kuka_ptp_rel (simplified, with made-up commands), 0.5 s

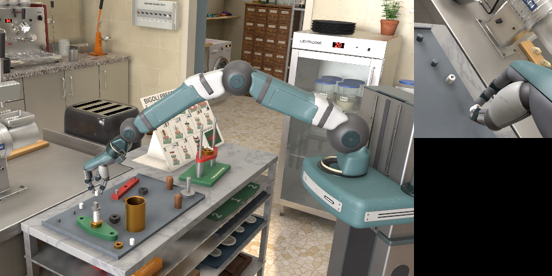R joints 24 62 66 16 0, 739 -284 47, 0 0 -100, 91 -41 0, 0, tips 15 36 124, 16 57 126, 7 44 65. Torso joints 708. Base. Camera 754 991 670, -26 -91 -33, -96 26 6

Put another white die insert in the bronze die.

PTP_REL {A1 4.69, A2 -15.65, A3 18.33, A4 -2.62, A5 0.19}
SET_middle({middle_x 0.0, middle_y 1.1, middle_z -1.7})
